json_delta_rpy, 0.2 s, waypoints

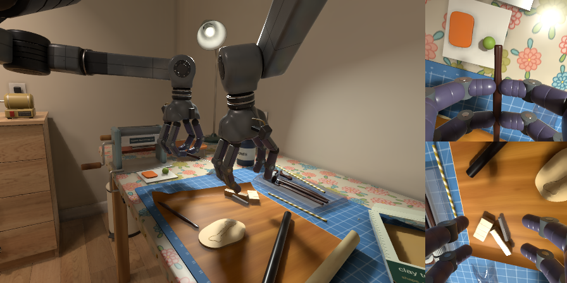R 417 -451 837, 20 -12 -97, -62 75 -22, 70, tips 22 -45 176, 22 44 176, -22 44 176, -22 -44 176. L 545 -231 832, 1 -1 -100, 87 -50 1, 2, tips 22 12 155, 22 -10 155, -22 -10 155, -22 13 155. Camera -145 -489 1047, 95 22 -22, 23 -97 4

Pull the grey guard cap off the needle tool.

{"right": {"position": {"x": 0.9, "y": 2.4, "z": -3.7}, "rotation": {"roll": 2.8, "pitch": 1.1, "yaw": -8.9}, "grip": 0.47, "thumb": {"thumb_x": 0.0, "thumb_y": 0.5, "thumb_z": 0.0}, "index": {"index_x": 0.0, "index_y": 1.2, "index_z": -0.1}, "middle": {"middle_x": 0.0, "middle_y": 1.3, "middle_z": -0.1}, "ring": {"ring_x": 0.0, "ring_y": -0.4, "ring_z": 0.1}}, "left": {"position": {"x": 8.9, "y": 19.4, "z": 2.0}, "rotation": {"roll": 0.2, "pitch": 0.2, "yaw": 0.0}, "grip": 0.00, "thumb": {"thumb_x": 0.0, "thumb_y": -16.5, "thumb_z": -10.9}, "index": {"index_x": 0.0, "index_y": 26.9, "index_z": -20.7}, "middle": {"middle_x": 0.0, "middle_y": 28.0, "middle_z": -22.0}, "ring": {"ring_x": 0.0, "ring_y": -26.8, "ring_z": -18.3}}}
